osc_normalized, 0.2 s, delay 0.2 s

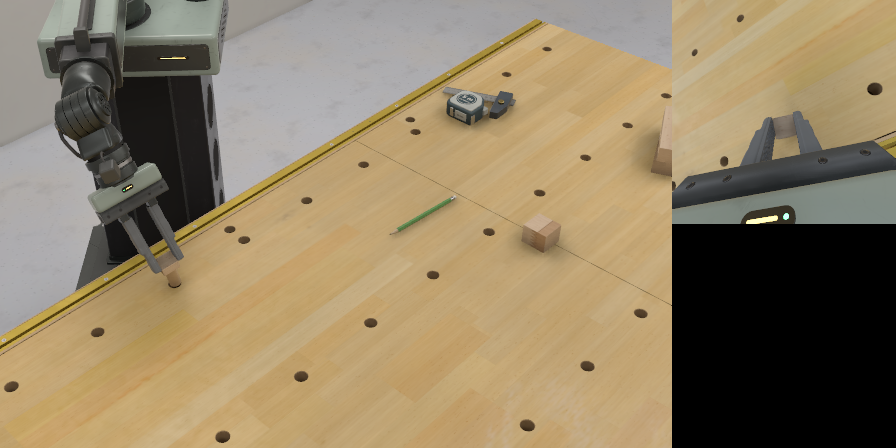R 683 171 61, 34 42 -84, 53 -83 -20, 29. Camera 1838 432 1058, -78 1 -63, 2 100 -1

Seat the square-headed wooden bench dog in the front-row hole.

[0.007, -0.005, -0.008, -0.014, 0.008, 0.000, 0.99]
